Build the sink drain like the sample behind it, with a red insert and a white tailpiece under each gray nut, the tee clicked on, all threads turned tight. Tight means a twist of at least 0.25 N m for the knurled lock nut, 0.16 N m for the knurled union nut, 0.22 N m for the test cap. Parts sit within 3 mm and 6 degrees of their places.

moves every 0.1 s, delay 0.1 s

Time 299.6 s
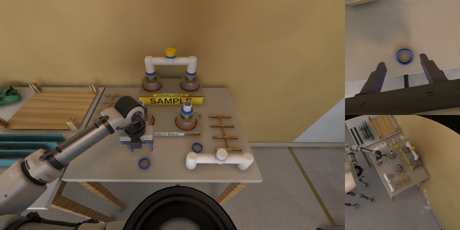C548 R468636324500600500600500504066e410582254

hold
hold
hold
hold
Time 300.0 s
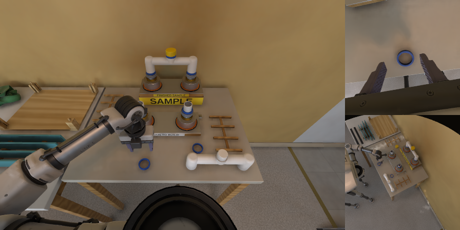C548 R468636324500600500600500504066e410582254

R500506495
R501512490
R501519485
R501522484
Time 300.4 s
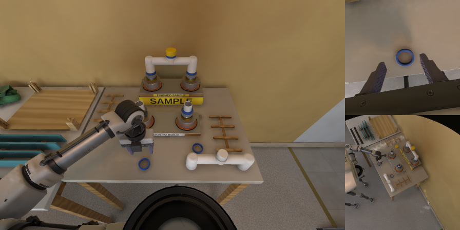C548 R468640320500600500600500504066e410584250

R501521487
R501516492
R500509496
hold
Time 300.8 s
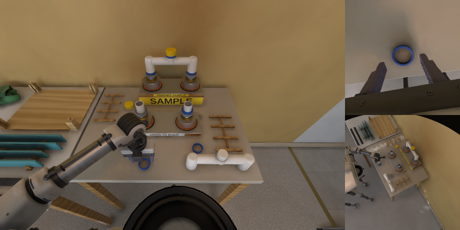C548 R468647316500600500600500504066e411588247

hold
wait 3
R500500501
hold
R500500501
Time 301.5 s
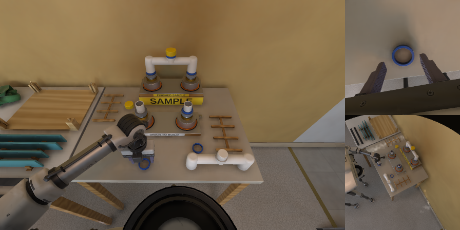C548 R468647316500600500600500504066e411588246

hold
hold
R500508500
R501517500
R501520499
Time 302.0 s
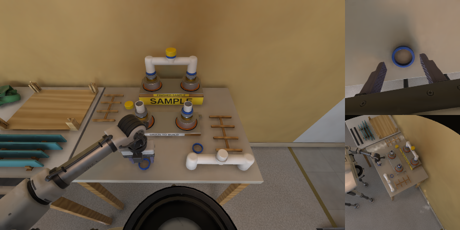C548 R468649316500600500600500504066e411589247

R501517500
R500511500
R500505500
hold
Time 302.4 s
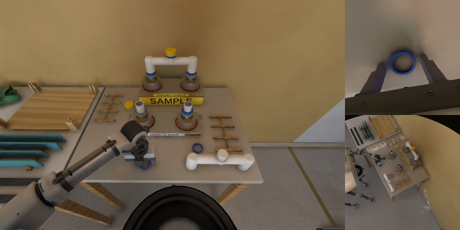C548 R469655316500600500600500504066e411592246

R500500500
R500500500500500500478
hold
hold
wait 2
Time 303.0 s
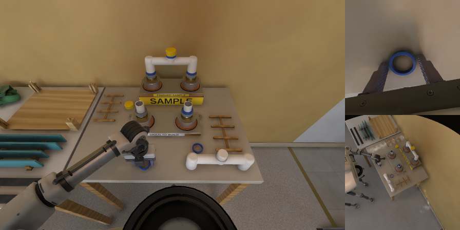C548 R469655316500600500600500504052e411592246

hold
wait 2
R500487502
R499473506
R497463517
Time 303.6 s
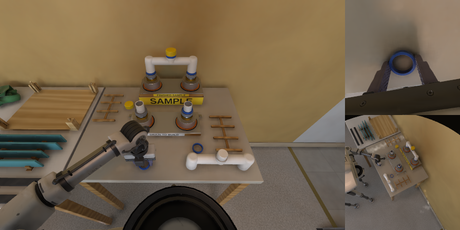C548 R469652317500600500600500504049e411590247

R496460529
R495459538
R495461543e502477538
R494463545e504476538
